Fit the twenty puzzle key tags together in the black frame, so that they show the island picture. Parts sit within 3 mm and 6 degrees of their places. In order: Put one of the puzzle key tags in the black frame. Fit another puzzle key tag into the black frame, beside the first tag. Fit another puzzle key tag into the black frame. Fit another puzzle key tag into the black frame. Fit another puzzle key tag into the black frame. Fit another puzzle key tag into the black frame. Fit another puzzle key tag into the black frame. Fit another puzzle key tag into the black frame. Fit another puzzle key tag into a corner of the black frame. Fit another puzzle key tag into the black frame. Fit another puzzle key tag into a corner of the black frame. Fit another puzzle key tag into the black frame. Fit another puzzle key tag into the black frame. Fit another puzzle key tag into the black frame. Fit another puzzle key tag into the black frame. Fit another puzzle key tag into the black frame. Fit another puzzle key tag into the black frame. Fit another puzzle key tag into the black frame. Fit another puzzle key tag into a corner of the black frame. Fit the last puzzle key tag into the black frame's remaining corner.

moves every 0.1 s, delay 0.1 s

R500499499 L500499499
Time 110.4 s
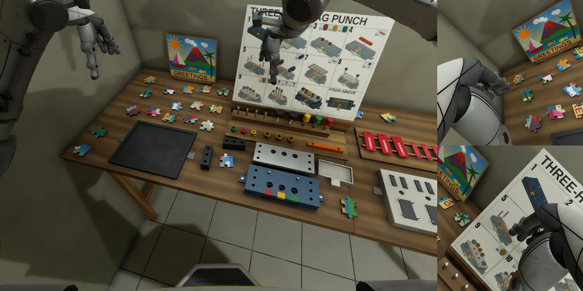C552 R537576380500600500500500600104t509490633i525612635m507613635r489613631e615537316 L428565371500600500500500400104t509510633i525388635m507387635r489387631e381577306 E499552

Li499500500m500502500
Li497500500m499521498r499511501
Li494500500m498547484r499545493
Li493500500m500557458r500563468
Lm501540455r501552444
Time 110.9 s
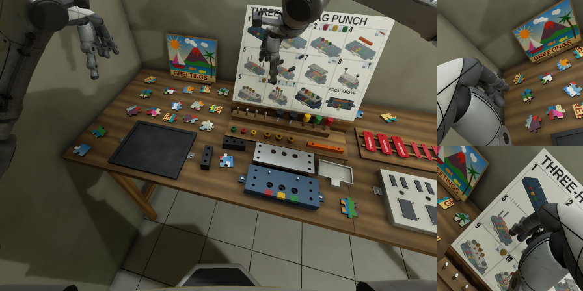C552 R537576380500600500500500600104t509490633i525612635m507613635r489613631e615537316 L428565371500600500500500400087t509510633i520388635m505425625r487420629e381577306 E499552

Lm502516469r502523451
Lm501504488
Lm500501493r500499492
Lm500500495
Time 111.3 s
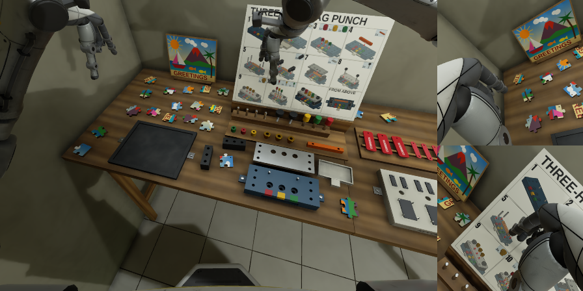C552 R537576380500600500500500600104t509490633i525612635m507613635r489613631e615537316 L428565371500600500500500400073t509510633i517389635m507453585r489457573e381577306 E499552

R509500493 Lr500500499
R523500485500499500500
R536500477500498500500
R544501472500497500500
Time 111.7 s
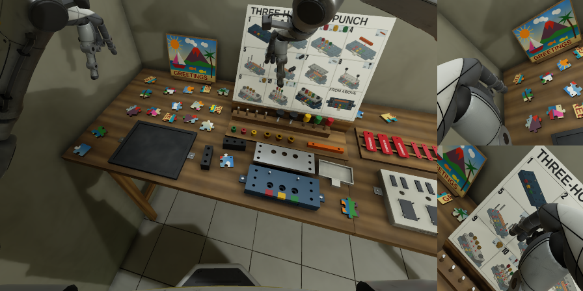C552 R543576377500600500499500600104t509490633i525612635m507613635r489613631e620536313 L428565371500600500500500400073t509510633i517389635m507453581r489457572e381577306 E499552

R547502470500497500500
R548502470500497500500
R547501470
R547501470499498500500
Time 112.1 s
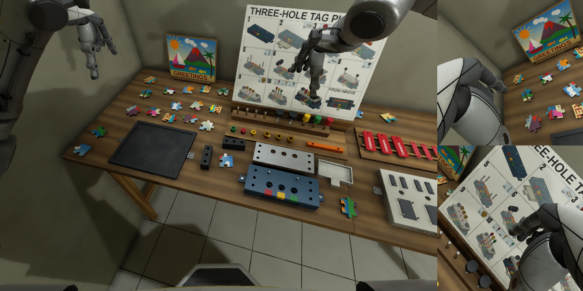C552 R562577365500600501495499600104t509490633i525612635m507613635r489613631e636535296 L428565371500600500500500400073t509510633i517389635m507453581r489457571e380577306 E499552

R547501470499497500500
R547502470499497500500
R547502470500497500500
R547502471500497500500
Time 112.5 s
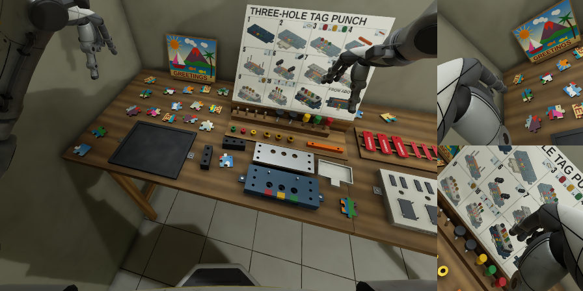C552 R579578354500600500491500600104t509490633i525612635m507613635r489613631e648530271 L428565371500600500500500400073t509510633i517389635m507453581r489457571e380577306 E499552

R546501471
R545501472499498500500
R538501475499498500500
R530500481500498500500
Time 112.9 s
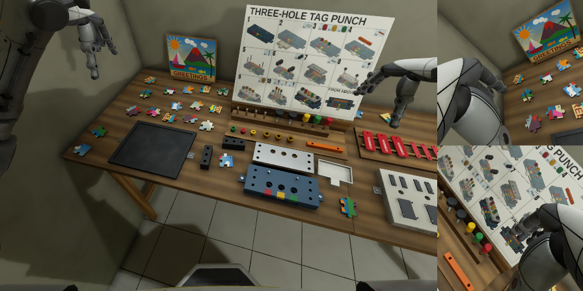C552 R601579341500600500487500599104t509490633i525612635m507613635r489613631e651518245 L428565371500600500500500400073t509510633i517389635m507453581r489457571e380577306 E499552

R518500488
R507500495
hold
hold
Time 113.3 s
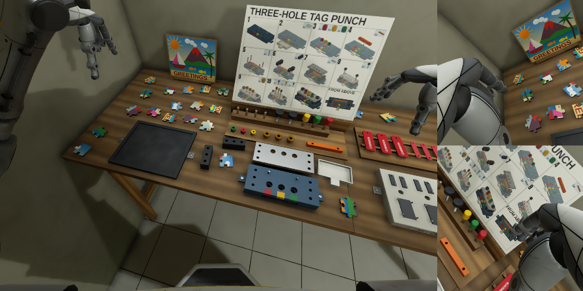C552 R608580337500600501486499599104t509490633i525612635m507613635r489613631e648512235 L428565372500600500500500400073t509510633i517389635m507453581r489457571e380577306 E499552

hold
hold
hold
R498498497
hold
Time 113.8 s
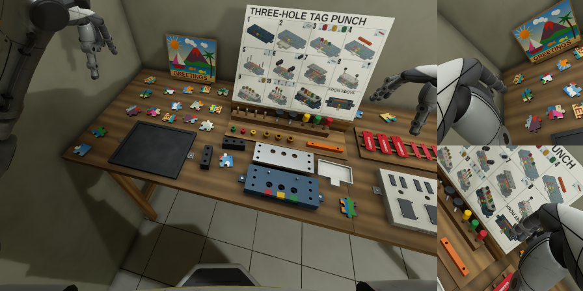C552 R608580337500600500486500599104t509490633i525612635m507613635r489613631e648512235 L428565371500600500500500400073t509510633i517389635m507453581r489457571e380577306 E499552

hold
hold
B499497498
B496489491
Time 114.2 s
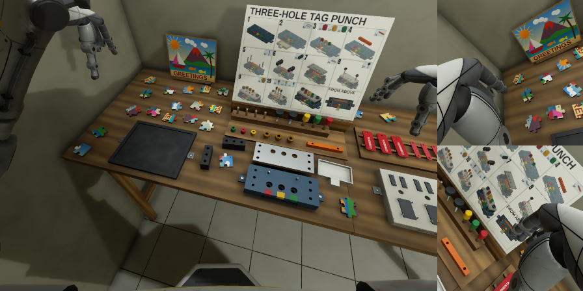C552 R607580336500600500486500599104t509490633i525612635m507613635r489613631e648511235 L428565371500600500500500400073t509510633i517389635m507453581r489457571e380577306 E499552

B492475480
B488462469
B484451461
B481444456
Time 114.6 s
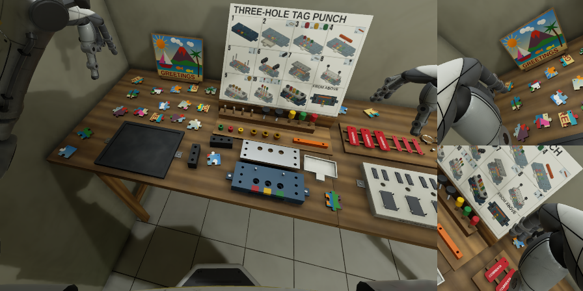C552 R608579336501600500486500599104t509490633i525612635m507613635r489613631e650511234 L429566371501600500500500400073t509510633i517389635m507453581r489457571e383577306 E500552

B479441453
B480442453
R497498498500500500500 B482447456
R497498499 L497500499 B485455463
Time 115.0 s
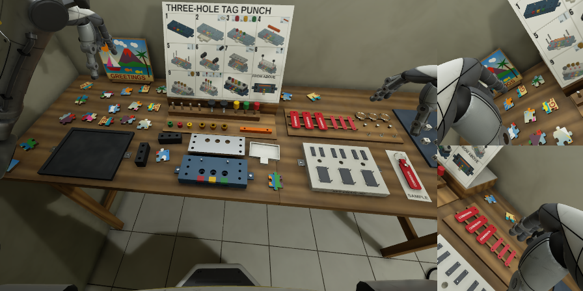C552 R607580336500600500486500599104t509490633i525612635m507613635r489613631e651511231 L428565371500600500500500400073t509510633i517389635m507453581r489457571e384577307 E499552

B488465472
B493478482
hold
hold
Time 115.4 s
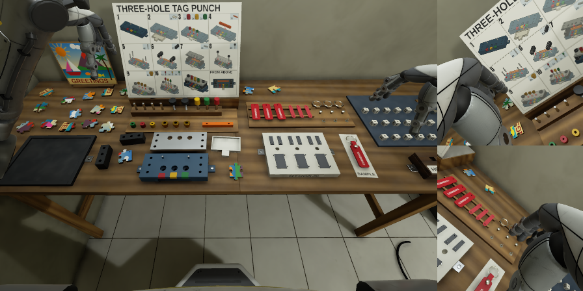C552 R606580337499600500486500599104t509490633i525612635m507613635r489613631e646512236 L427565372499600500500500400073t509510633i517389635m507453581r489457571e378578307 E499552

hold
hold
hold
hold
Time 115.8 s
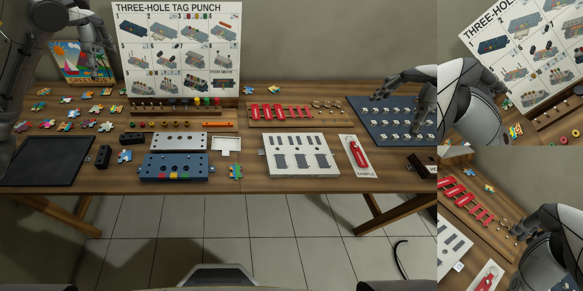C552 R607579336500600500486500599104t509490633i525612635m507613635r489613631e649511235 L428566371500600500500500400073t509510633i517389635m507453581r489457571e381577306 E499552

hold
hold
hold
E512496
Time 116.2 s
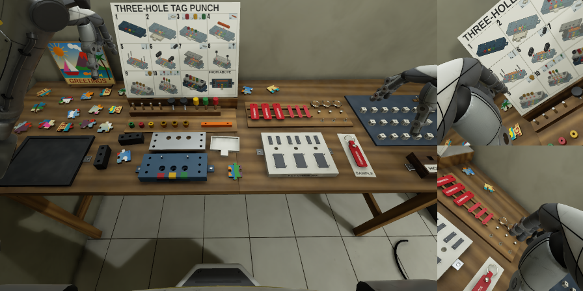C552 R607580336500600500486500599104t509490633i525612635m507613635r489613631e648511235 L428565371500600500500500400073t509510633i517389635m507453581r489457571e380577306 E499552

E539487
E570475
E593467
E596466
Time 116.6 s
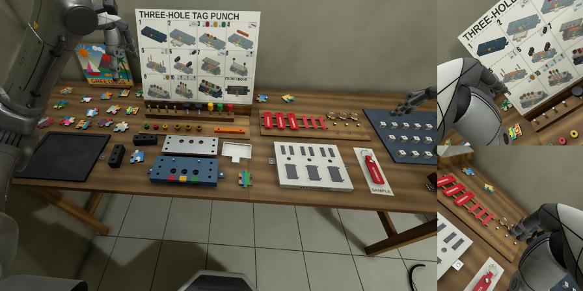C550 R619580322500600500498500600104t509490633i525612635m507613635r489613631e648512216 L446566379500600500488500401073t509510633i517389635m507453581r489457571e391578320 E506549

E577473
hold
hold
hold
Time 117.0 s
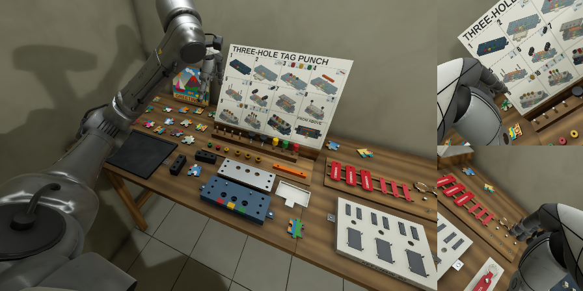C543 R643583277500600500530500595104t509490633i525612635m507613635r489613631e636515168 L497568387500600500457500410073t509510633i517389635m507453581r489457571e425581349 E525543

hold
hold
hold
hold
L482502501500503500500t501495501i500503501e473495494
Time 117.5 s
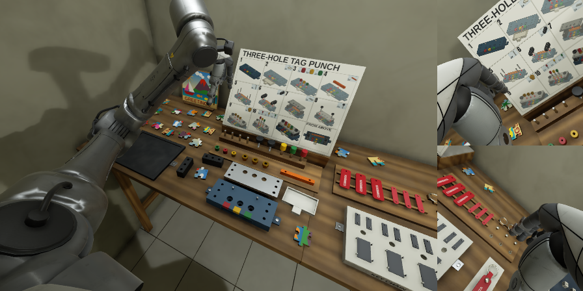C542 R645583271500600500534500594104t509490633i525612635m507613635r489613631e633515162 L504569387500600500453500412073t509510633i517389635m507453581r489457571e431581352 E528542

L465506504500506500500t501492501i499507501e447486487
L450509506500508499500t502490500i500510500e428479477
L444510506500509499500t502490500i500510500e429482470
L442510506500509499500t502490499i500509498e441493467
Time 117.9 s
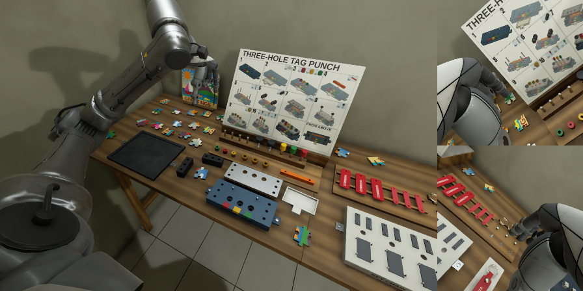C542 R645583271500600500534500594104t509490633i525612635m507613635r489613631e633515162 L489572389500600500445500416058t510500634i516399636m507453581r489457571e412576347 E528542

L443510506500509500500t502490496i500509495
L444511507500509500500t503490493i500510492
L444511507500509500500t503490490
L443511507500509500500t501496495i500504495
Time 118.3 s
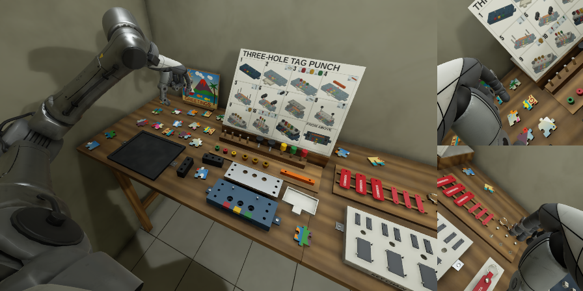C542 R645583271500600500534500594104t509490633i525612635m507613635r489613631e633515162 L469576391500600500436501423040t513488630i517411631m507453581r489457571e391575333 E528542

L444510507500509501500t501497496i500504496
L444510507500509501500t500495502i501507499m500500498r500500499e484507479
L444511506499510501500t500502501i500501499m500500499r501500500e488508482
L445511506499510501500t500500499
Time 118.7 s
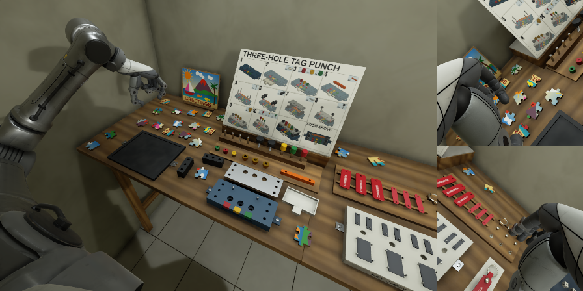C542 R645583271500600500534500594104t509490633i525612635m507613635r489613631e634515163 L443581395501600500425501434029t514481625i517419625m507453580r489457571e380578322 E528542

L445510507500509501500t500491499i501509497m500500499r500500499
L446510506500509501500t500500499i499499499m500500501r499500500
L449510505500509501500t500496498i500503499m500500501
L458508504500507501500t499504498i499494500r500500501
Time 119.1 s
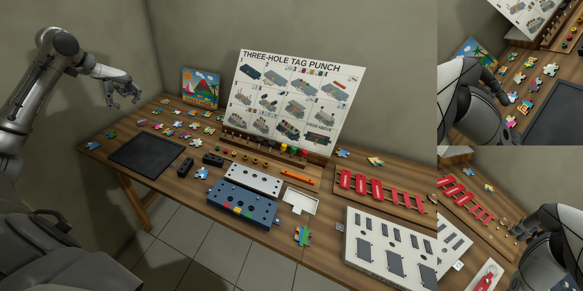C542 R645583271500600500534500594104t509490633i525612635m507613635r489613631e634515163 L420586398501600500416501445026t515479624i517421623m507453580r489457571e376580315 E528542

L470505504500505501500i500497500
L484502502
hold
L500499498
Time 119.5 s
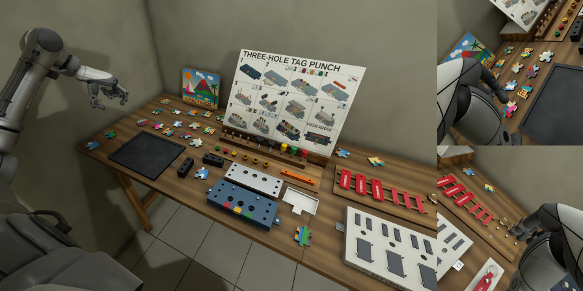C542 R645583271500600500534500594104t509490633i525612635m507613635r489613631e634515163 L409589400501600500413501451029t515481622i517418623m507453580r489457572e375578314 E528542

hold
L502500498500501500500t500502501i500498501
L514505494499504501500t499505505i500495505
L527510488499508502500t498509508i500494507
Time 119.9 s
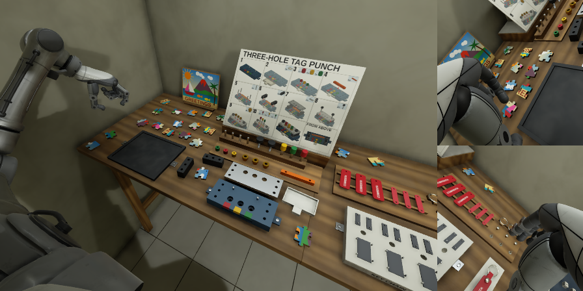C542 R645583271500600500534500594104t509490633i525612635m507613635r489613631e634515163 L410589400500600500413500451031t514482623i517416624m507453580r489457572e375578314 E528542

L538514483499512502500t497512510i500491510
L543516480499514502500t498511507i500492507
L546518479499515502500t499504503
L546518479499516502500t500502500
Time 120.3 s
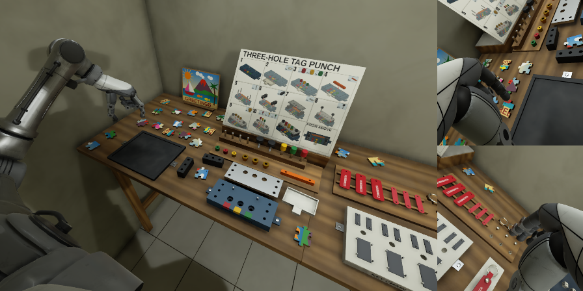C542 R645583271500600500534500594104t509490633i525612635m507613635r489613631e634515163 L425595393496600499406496467051t511496634i516405635m507453580r489457572e377582315 E528542

L546518479499515502500t500499499i500499500
L546518479499515502500
L546518479500515502500t500499500
L546518479500515502500e519516513
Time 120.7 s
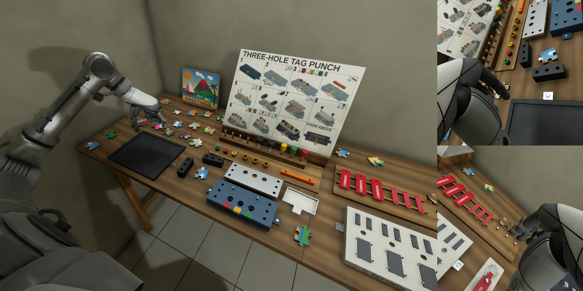C542 R645583271500600500534500594104t509490633i525612635m507613635r489613631e634515163 L442603385492600499401492486051t511495634i516404635m507453580r489457572e381586318 E528542

L546519479500515502500
L546519479500515502500
L543521480500514502500
L538523482500512502500
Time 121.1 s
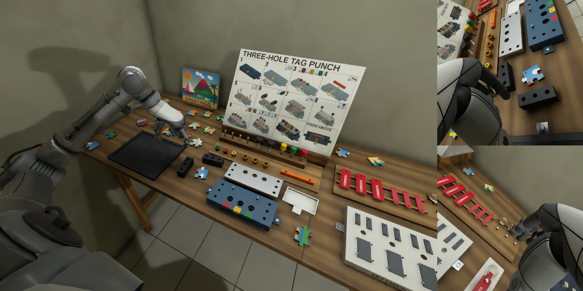C542 R645583271500600500534500594104t509490633i525612635m507613635r489613631e633515162 L464612376487599501401487511050t511495634i516403635m507453580r489457572e389592323 E528542

L525523488500508501500
L513521493500505500500
L504513497
hold
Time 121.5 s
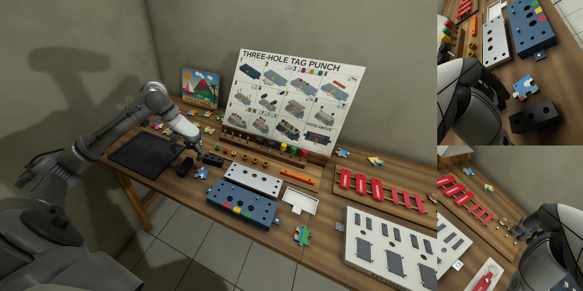C542 R645583271500600500534500594104t509490633i525612635m507613635r489613631e633515162 L473621371485599503403485522050t511495634i516403635m507453580r489457572e395597326 E528542

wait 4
L499499499
hold
L499499499
hold
hold
L496506488
